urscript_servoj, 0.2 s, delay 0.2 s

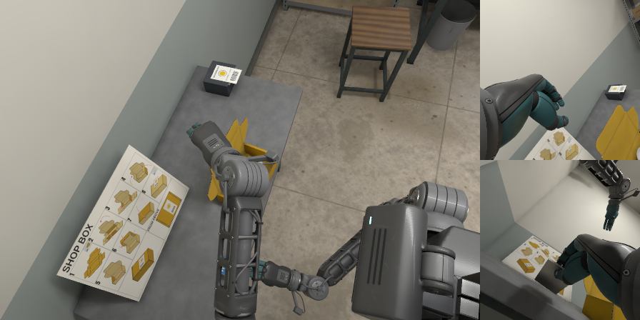R joints -1 17 -56 107 -99 -55 98, 458 7 860, 93 6 -37, 37 3 93, 0, tips 16 43 123, 20 58 125, 4 57 124, -13 55 121. L joints 104 0 -72 73 58 -63 43, 596 -203 1267, 36 -25 -90, -73 52 -44, 22, tips 15 -28 124, 21 -65 125, 4 -65 125, -12 -65 121. Torso joints 299. Base. Camera 338 132 1973, 22 -40 -89, -94 -34 -8
servoj([-0.0250, 0.2973, -0.9844, 1.8679, -1.7308, -0.9612, 1.7111]) # right
rq_move(255) # right
set_thumb([0.016, 0.043, 0.123]) # right
set_index([0.020, 0.058, 0.125]) # right
set_middle([0.004, 0.057, 0.124]) # right
set_ring([-0.013, 0.055, 0.121]) # right
servoj([1.8222, 0.0077, -1.2499, 1.2710, 1.0050, -1.0938, 0.7579]) # left
rq_move(197) # left
set_thumb([0.015, -0.028, 0.124]) # left
set_index([0.021, -0.065, 0.125]) # left
set_middle([0.004, -0.065, 0.125]) # left
set_ring([-0.012, -0.065, 0.121]) # left
set_torso([0.299])
set_base([0.000, 0.000, 0.0000])

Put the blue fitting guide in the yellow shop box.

servoj([-0.0716, 0.2367, -0.8695, 2.0670, -1.3173, -0.8280, 1.2359]) # right
set_thumb([0.017, 0.052, 0.119]) # right
set_index([0.020, 0.048, 0.122]) # right
set_middle([0.004, 0.055, 0.123]) # right
set_ring([-0.012, 0.054, 0.121]) # right
set_ring([-0.012, -0.066, 0.122]) # left
set_base([0.000, 0.000, 0.0002])
